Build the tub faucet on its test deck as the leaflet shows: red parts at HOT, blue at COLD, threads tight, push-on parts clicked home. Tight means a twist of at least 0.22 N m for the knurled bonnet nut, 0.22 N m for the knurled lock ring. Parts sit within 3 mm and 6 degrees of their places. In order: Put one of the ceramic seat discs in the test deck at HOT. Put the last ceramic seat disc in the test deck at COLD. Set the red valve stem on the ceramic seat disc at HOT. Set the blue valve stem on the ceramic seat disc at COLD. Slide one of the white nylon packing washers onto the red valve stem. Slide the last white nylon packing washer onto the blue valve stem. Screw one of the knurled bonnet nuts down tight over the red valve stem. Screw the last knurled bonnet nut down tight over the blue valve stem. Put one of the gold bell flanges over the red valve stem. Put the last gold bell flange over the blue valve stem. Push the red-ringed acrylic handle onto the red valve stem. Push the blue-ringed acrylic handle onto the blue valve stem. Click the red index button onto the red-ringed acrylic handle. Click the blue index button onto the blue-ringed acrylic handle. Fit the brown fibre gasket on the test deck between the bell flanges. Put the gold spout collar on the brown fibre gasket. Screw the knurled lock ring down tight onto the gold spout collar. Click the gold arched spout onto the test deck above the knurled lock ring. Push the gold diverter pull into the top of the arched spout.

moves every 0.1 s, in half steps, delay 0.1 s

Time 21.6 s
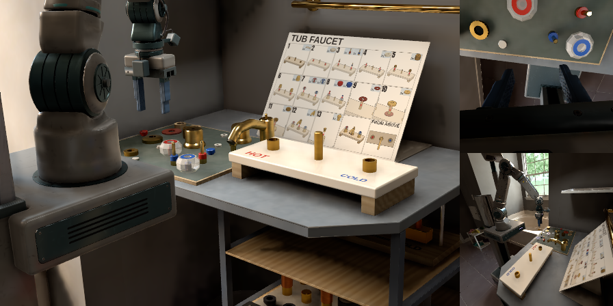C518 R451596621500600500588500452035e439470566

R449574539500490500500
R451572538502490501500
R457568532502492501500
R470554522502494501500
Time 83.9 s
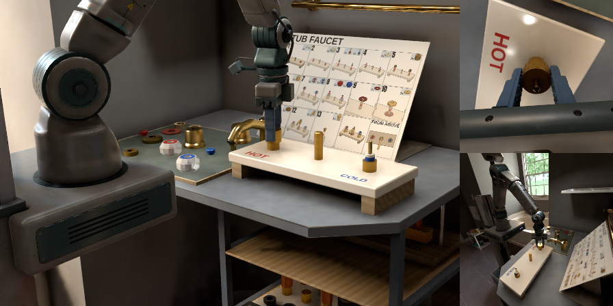C518 R521606601500600500550500587035e483483556

R501502498499600502500
R500502500499600502500
R500502500500600500500
R500502500498600499500
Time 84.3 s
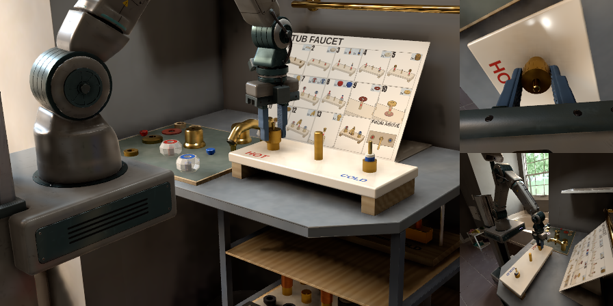C518 R521607602499600500594500533035e479482561

R500502500498600499500
R500502500499598502500
R501502498500598500500
R501502498500600500500
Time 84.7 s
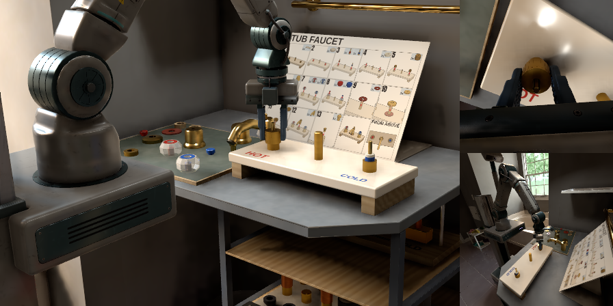C518 R521607602500600500593500465035e475482567

R501504498500600500500
R500504500500600500500
R500502500500600500500
R500502500500600500500
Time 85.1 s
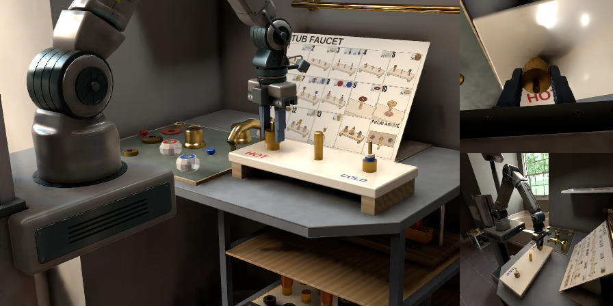C518 R521607602500600500548500412034e470483572

R500504500500600500500
R500504500499600502500
R500502500499600502500
R500502500500600500500
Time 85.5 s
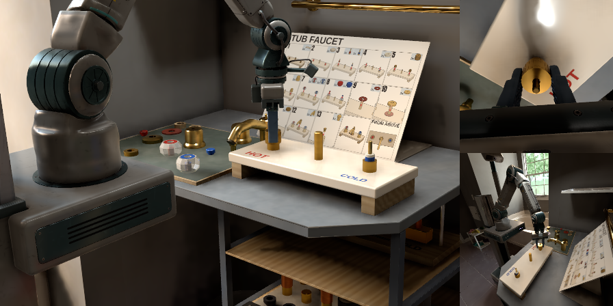C518 R521607602500600500479500402035e466485577

R500502500500600500500
R502502501500600500500
R502504501500600500500
R502502501500600500500
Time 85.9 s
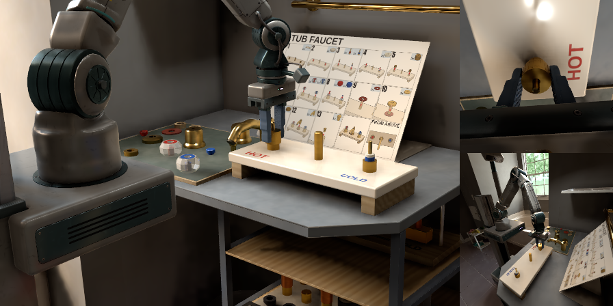C518 R521607602500600500420500440034e461487583

R502502501499598502500
R502502501499598502500
R502502501500598500500
R502502501500572500500
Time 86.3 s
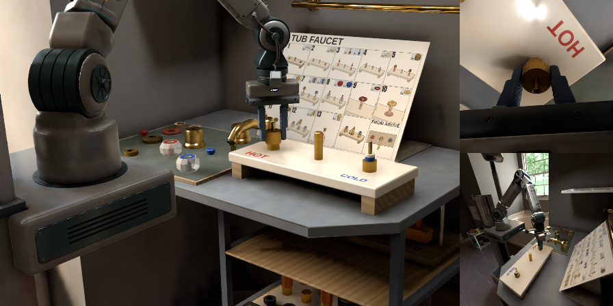C518 R521607602500600500400500505034e456490589

R502502501500534500500
hold
hold
R502502501500500500511
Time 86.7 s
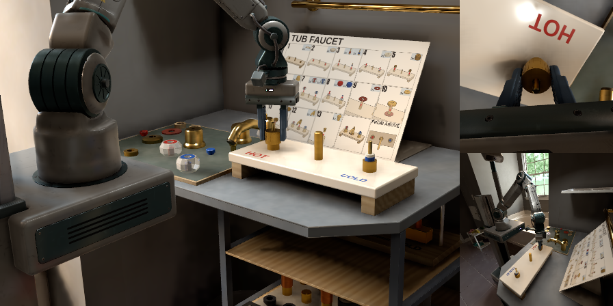C518 R521607602500600500404500529034e455491590

R502500501500492500500
R501500498500452500500
R500498497500410500500
R501500498500388500500
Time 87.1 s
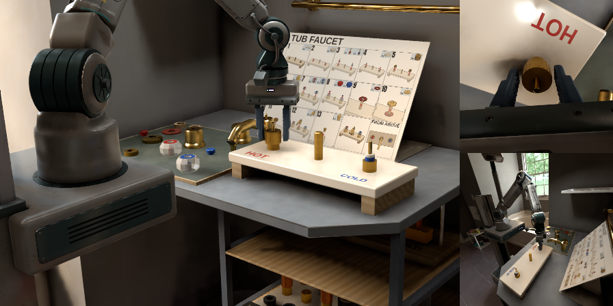C518 R521607602500600500400500508045e458489587

R500500500500384500500
R500500500500384500500
R498498499500382500500
R500498500500382500500
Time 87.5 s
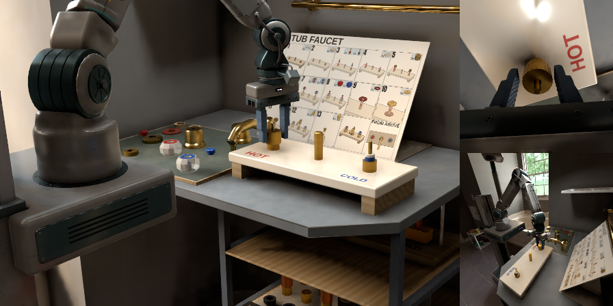C518 R522608602500600500426500433045e463486580

R499500502500382500500
R500500500500384500500
R500500500500384500500
R501498498500384500500
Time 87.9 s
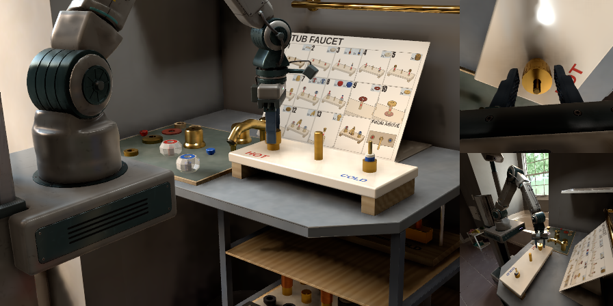C518 R521607602500600500499500400045e469484574

R500500500500384500500
R500500500500384500500
R500500500500382500500
R500500497500384500500
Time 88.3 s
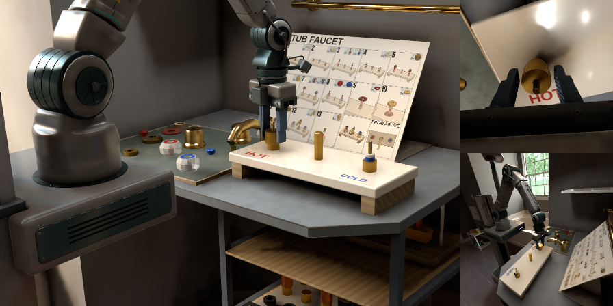C518 R521607602501600500573500432045e474483567

R500500497500384500500
R501500498500384500500
R500500500500384500500e522502474
R500500500500384500500
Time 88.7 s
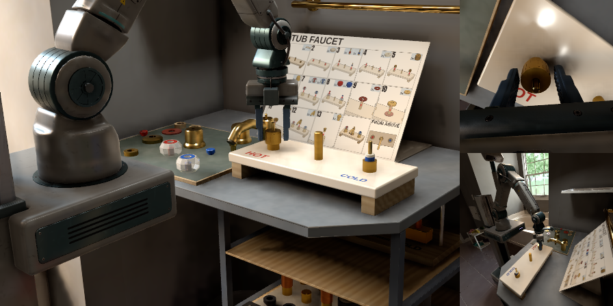C518 R522607601500600500600500508045e480483561

R500500500500382500500
R501500498500382500500
R501500498500384500500
R498500499500384500500
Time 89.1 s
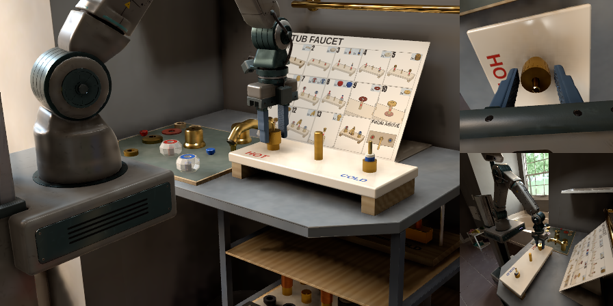C518 R522607601500600500561500579045e485484555

R500500500500388500500
R500500500500410500500
R500500500500440500500
R500500500502470501500
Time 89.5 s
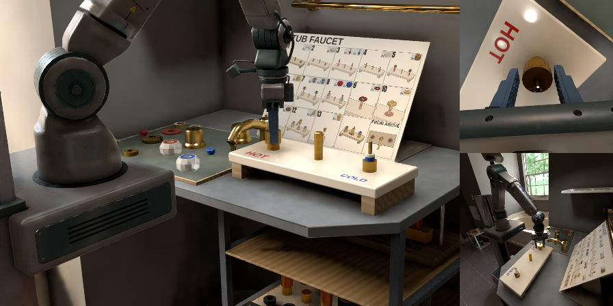C518 R522607601500600500496500600045e490485550

R500500500
hold
R500500500500500500460
R499500502500500500460
